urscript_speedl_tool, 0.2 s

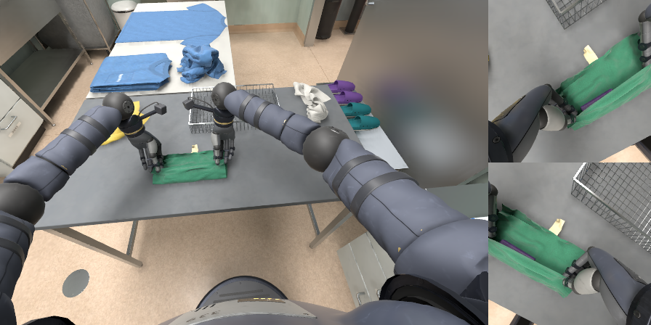R -91 563 413, -6 68 -73, -11 72 68, 0, tips 14 40 125, 21 52 126, 4 51 125, -12 47 122, -28 49 109. L -284 567 384, 21 69 -70, 4 -72 -70, 0, tips 14 -42 125, 23 -52 126, 3 -52 126, -13 -47 122, -28 -49 109. Base. Head -6 54. Camera 1438, 0 81 58, 100 0 0

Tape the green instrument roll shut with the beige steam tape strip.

speedl(in_tool([0.000, 0.007, -0.002, 0.00, 0.00, 0.00]), a=5) # right
rq_move(255) # right
set_thumb([0.000, 0.000, 0.000]) # right
set_index([0.000, 0.000, 0.000]) # right
set_middle([0.000, 0.000, 0.000]) # right
set_ring([0.000, 0.000, 0.000]) # right
set_little([0.000, 0.000, 0.000]) # right
speedl(in_tool([-0.004, -0.008, -0.002, 0.00, 0.00, 0.00]), a=5) # left
rq_move(255) # left
set_thumb([0.000, 0.000, 0.000]) # left
set_index([0.000, 0.000, 0.000]) # left
set_middle([0.000, 0.000, 0.000]) # left
set_ring([0.000, 0.000, 0.000]) # left
set_little([0.000, 0.000, 0.000]) # left
set_base([0.000, 0.000, 0.00])
set_head([0.00, 0.00])
